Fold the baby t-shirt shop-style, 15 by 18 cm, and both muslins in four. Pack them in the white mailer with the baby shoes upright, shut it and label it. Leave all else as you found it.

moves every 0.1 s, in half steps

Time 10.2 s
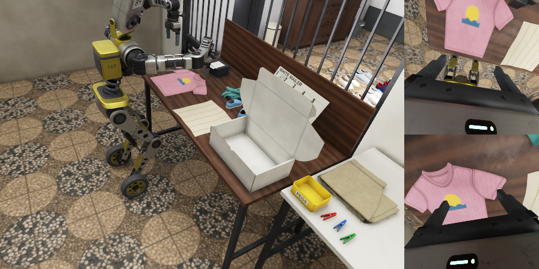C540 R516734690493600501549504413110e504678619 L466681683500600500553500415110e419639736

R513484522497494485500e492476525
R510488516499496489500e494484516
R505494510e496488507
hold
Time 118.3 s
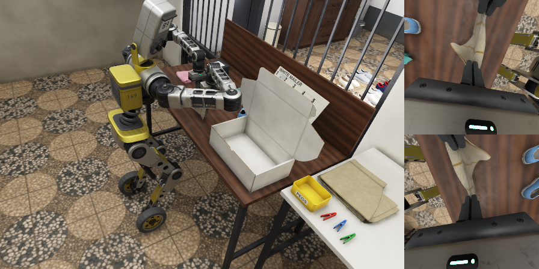C540 R524726593493599512586500550003e546672515 L511727615507599488413500450002e465665678

R541496483 L541496483
R541496483 L540498484
R540496484 L540496484e525496471
R541496483 L540496484
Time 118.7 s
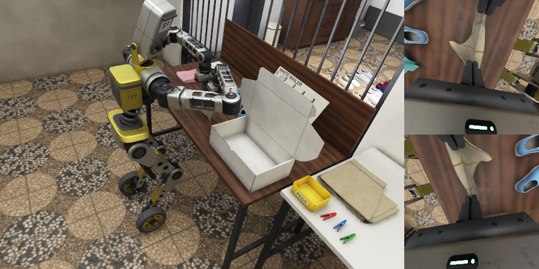C540 R534726589493599512587500550003e544673510 L521726611507599488413500450002e471665672

R540496482 L540496484
R540498482 L540498484
R540498484 L540496484
R540496484 L540496484
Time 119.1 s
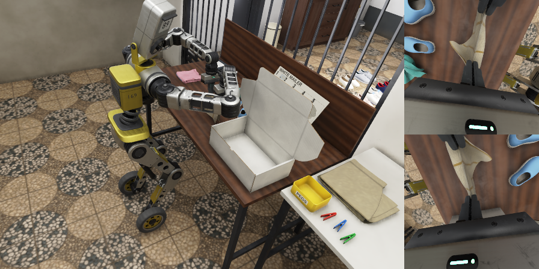C540 R543725585493599512587500550003e543674507 L530725608507599488413500450002e476666666

R541496483 L540496484
R541496483 L540496484500500500500
R540496484 L539496486
R540496484 L539496486
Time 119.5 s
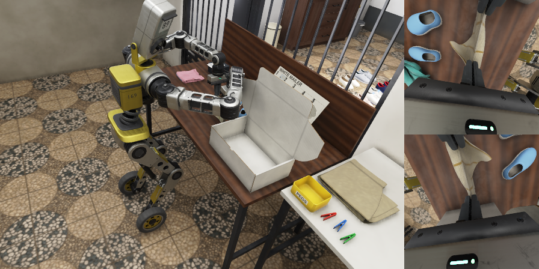C540 R552724582493599512587500550003e543675504 L539724604507599488413500450002e481667658

R541496483 L540496484
R538498483e497492495 L537500485
R519510487e497498492 L519512490
R501522493 L500524494
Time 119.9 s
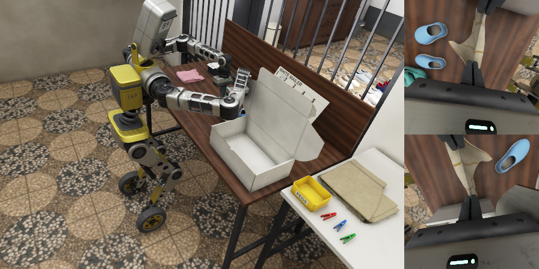C540 R559724578493599512587500550003e542674503 L546725601507599488413500450002e484669651

R491530495 L490528496e498502506
R490530494 L490530496e499504504
R487526491 L487526494
R482522490 L481522491
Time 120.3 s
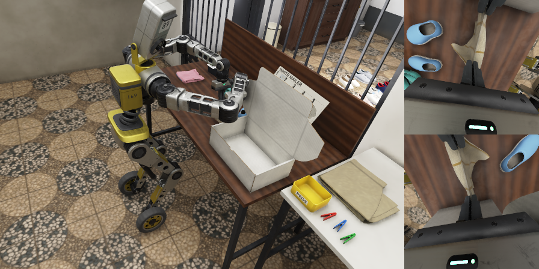C540 R557730577493599512587500550003e541677501 L544730600507599488413500450002e484670652

R481520489 L479520490
R481522489 L479522490
R481522489 L479522490
R479522487 L478522489
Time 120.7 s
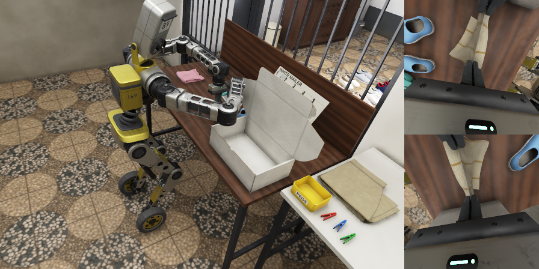C540 R553735575493599512587500550003e540679498 L539735597507599488413500450002e484672653

R476524485 L475524486
R473528485 L473528485
R472530484 L471530485
R470530482 L471530485
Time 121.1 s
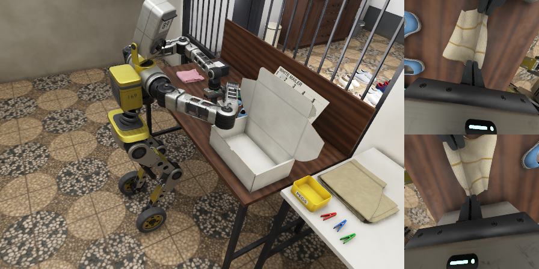C540 R547741571493599512587500550003e538681494 L534741594507599488413500450002e483674654

R470530482 L469530484
R472528484 L469530484
R472530484 L471530485e501506498
R472530481 L472528484e504502493
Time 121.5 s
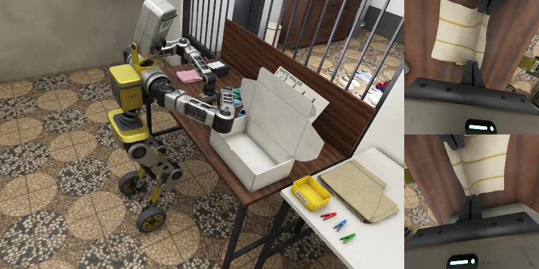C540 R540748568493599512587500550003e536683490 L527748590507599488413500450002e483676655

R472530481 L470528482
R472528484 L469528484
R470524482 L469524484
R469518481 L469520484
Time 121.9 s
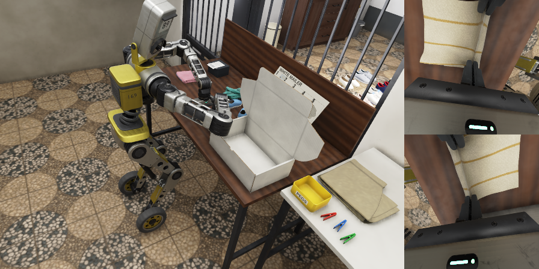C540 R535753564493599512587500550003e533685487 L522753587507599488413500450002e484678654

R469516481 L468518482
R472516484 L469516484
R482510490 L481510491
L494502498
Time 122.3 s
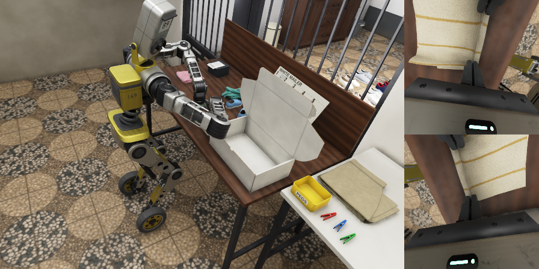C540 R528757561493599512587500550003e531686484 L515757583507599488413500450002e484679653

hold
hold
R501500498500500500510 L500500500500500500510
R501500498500500500506 L500500500500500500506
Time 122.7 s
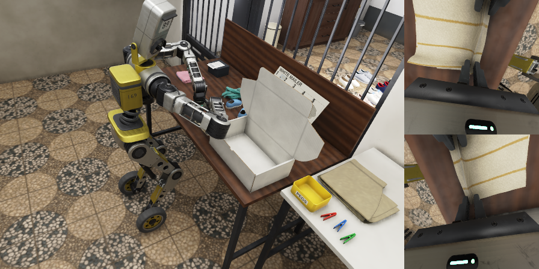C540 R528757560493599512587500550011e531686484 L515757583507599488413500450012e484679653

L500500500500500500503
R499500502500500500506
hold
hold
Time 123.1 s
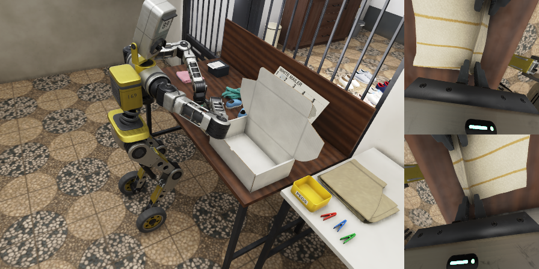C540 R528757560493599512587500550013e531686484 L515757583507599488413500450013e484679653

R500500500500500500507 L500500500500500500507
hold
hold
R494498498 L494498498
R487496491 L485496493
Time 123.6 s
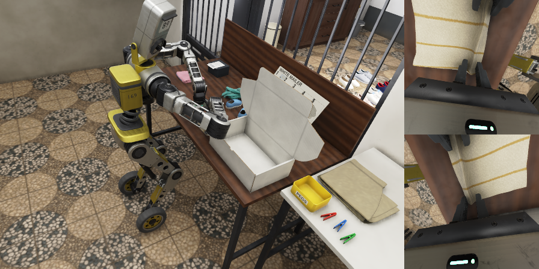C540 R528757560493599512587500550020e531686484 L515757583507599488413500450020e484679653

R481496489 L481494489
R481494489500500500503 L481494489500500500503
R487482491 L488482492e500480497
R494466498500500500503e495486490 L495468496500500500503
